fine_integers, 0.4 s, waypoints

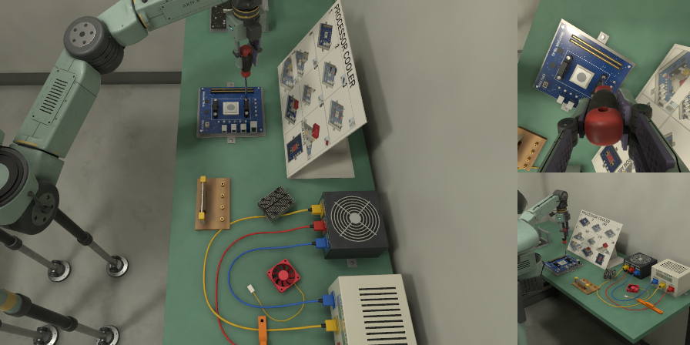R 693 424 994, 1 -1 -100, 87 50 0, 31. Camera 668 -338 1745, 5 48 -87, 100 -4 3
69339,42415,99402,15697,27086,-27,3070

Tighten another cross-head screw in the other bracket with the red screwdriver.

69401,42412,99197,26030,17501,-242,2246
